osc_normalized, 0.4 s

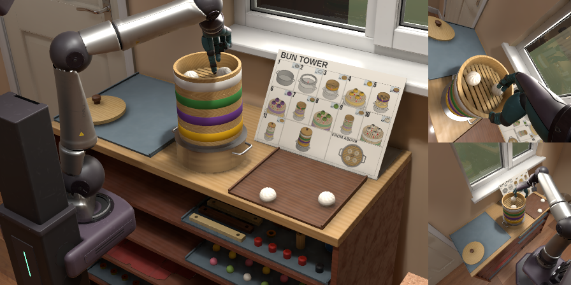R 467 -146 335, 5 -7 -100, 83 56 0, 60, tips 15 9 124, 23 84 125, 7 84 125, -10 42 65, -22 39 59. Base. Camera -808 -1115 1045, 68 52 -52, 59 -81 -5

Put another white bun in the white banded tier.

[-0.024, -0.559, -0.134, -0.005, 0.001, -0.338, -0.24, 0.000, 0.000, 0.000, 0.000, 0.000, 0.000, 0.000, 0.000, 0.000, 0.000, -0.011, 0.007, 0.000, 0.000, 0.000, 0.000, 0.000, 0.000]
